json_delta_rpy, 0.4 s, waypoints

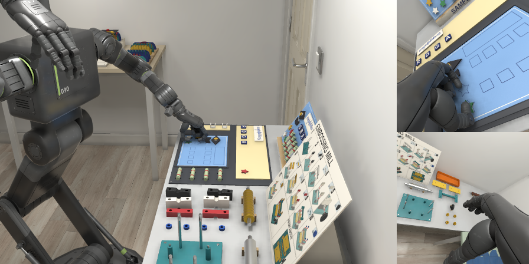R 424 -408 549, -1 0 -100, 100 0 -1, 96, tips 15 -12 123, 21 106 124, 4 106 125, -13 107 122, -28 104 102. L 331 349 0, 0 0 -100, -90 -43 0, 16, tips 17 -25 107, 17 -69 108, 6 -43 74, -10 -40 66, -21 -39 59. Base. Camera 1080 -1048 818, -42 80 -44, 89 45 -2

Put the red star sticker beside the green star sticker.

{"right": {"position": {"x": -0.4, "y": 0.3, "z": 0.4}, "rotation": {"roll": 0.0, "pitch": -0.3, "yaw": -0.1}}, "left": {"position": {"x": 9.0, "y": -6.7, "z": 20.0}, "rotation": {"roll": 0.1, "pitch": 0.0, "yaw": -5.9}, "grip": 0.21, "thumb": {"thumb_x": 0.2, "thumb_y": 2.7, "thumb_z": -0.2}, "index": {"index_x": 0.0, "index_y": -2.0, "index_z": 0.0}, "middle": {"middle_x": 0.0, "middle_y": 0.0, "middle_z": 0.1}, "ring": {"ring_x": -0.1, "ring_y": -0.3, "ring_z": 0.3}, "little": {"little_x": 0.3, "little_y": -0.1, "little_z": 0.1}}}
